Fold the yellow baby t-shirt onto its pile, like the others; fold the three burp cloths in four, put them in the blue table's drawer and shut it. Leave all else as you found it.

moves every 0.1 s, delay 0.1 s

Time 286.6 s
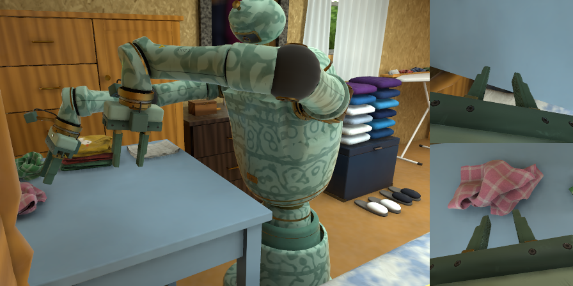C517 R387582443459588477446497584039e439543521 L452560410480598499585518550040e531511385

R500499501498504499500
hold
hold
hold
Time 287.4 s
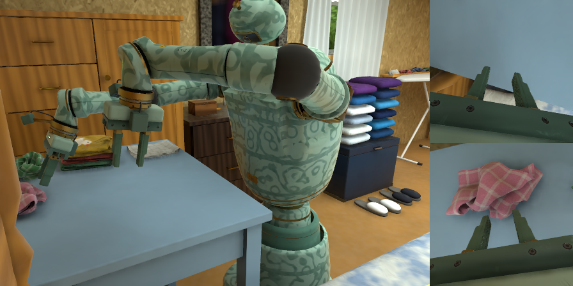C517 R384584442460588474445500584036e439542521 L452560410480598499585518550040e531511385

R492515497499491501500
R494514497499494501500
R497512498499496501500
R498509499499497501500
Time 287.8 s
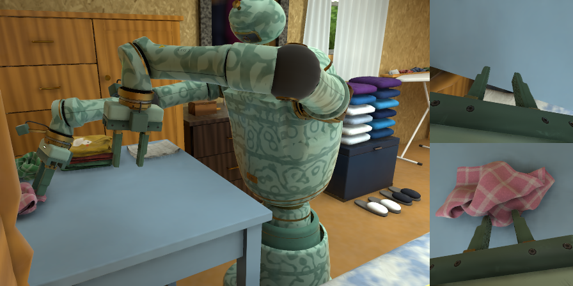C517 R381591441463587468435500576036e440546519 L452560410480598499585518550040e531511385

hold
R500501500
hold
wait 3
R501501500499500501500
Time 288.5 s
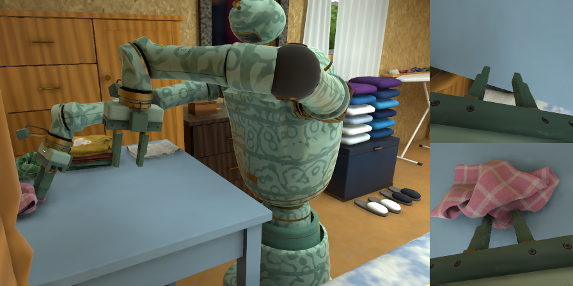C517 R381593440463587468434500575036e440547519 L452560410480598499585518550040e531511385

R500502499
R499503499
R499502499
hold
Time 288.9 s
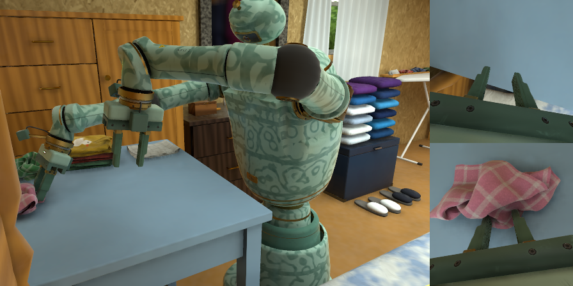C517 R380593440462586467434500575036e440547519 L452560410480598499585518550040e531511385

R500502500
hold
R500503500500500500495
hold
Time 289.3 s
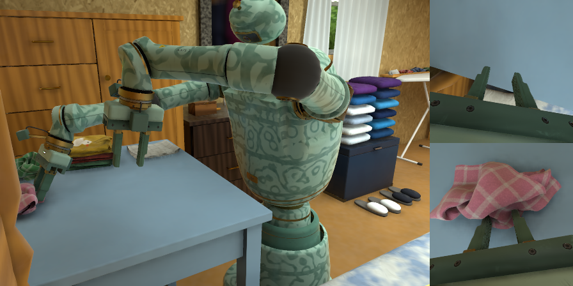C517 R380593440462586467434500575036e441547519 L452560410480598499585518550040e531511385

R500503500
hold
R500503500501500500495
hold
R500503500500500500497
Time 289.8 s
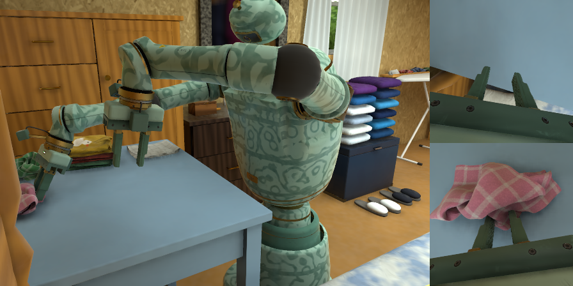C517 R380593440462586467434500575027e441547519 L452560410480598499585518550040e531511385

hold
R500504501501500500497
hold
hold
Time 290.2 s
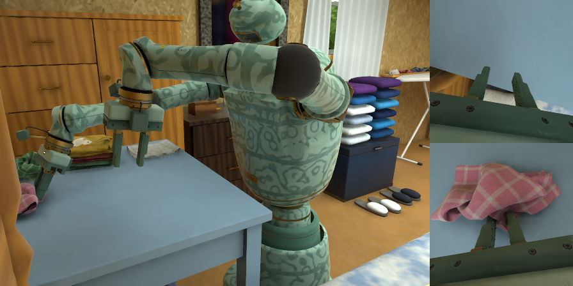C517 R380593440462586467434500575021e441547519 L452560410480598499585518550040e531511385

hold
R500503501500500499495
R500504501
R500504501501500500497
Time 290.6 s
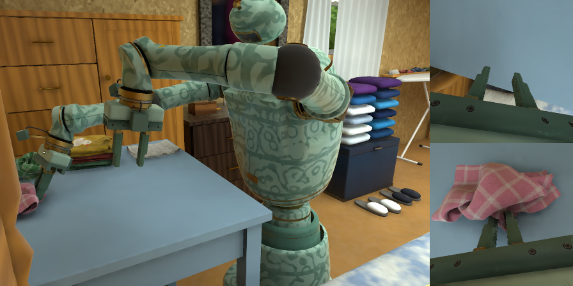C517 R380593440462586466434501575016e441547519 L452560410480598499585518550040e531511385

hold
R500504501501501500497
hold
hold
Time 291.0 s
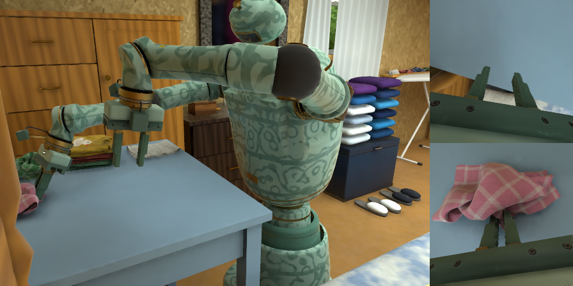C517 R380593440462586467434500575011e441547518 L452560410480598499585518550040e531511385

R499504501
R499504501500500500496
hold
hold
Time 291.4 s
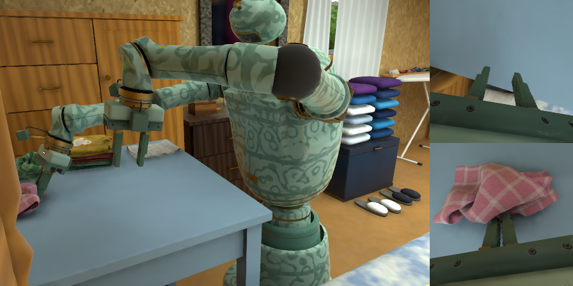C517 R380593440462586466434500575006e441547518 L452560410480598499585518550040e531511385

R500504501
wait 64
R502496502502500499500
R505491505503500498500
R511485507503500497495
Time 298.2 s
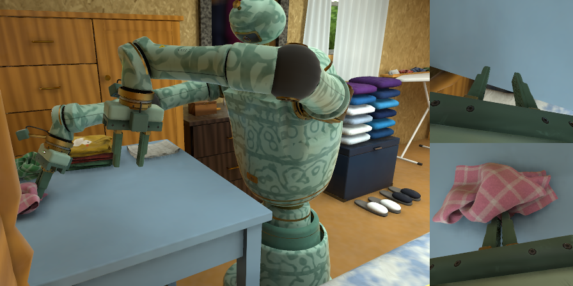C517 R381592440463587468434500575005e440546519 L452561410480598499585517550040e531511385

R517483510503501497500
R524483510503501497500
R528485510503501497500
R531488510503501497500
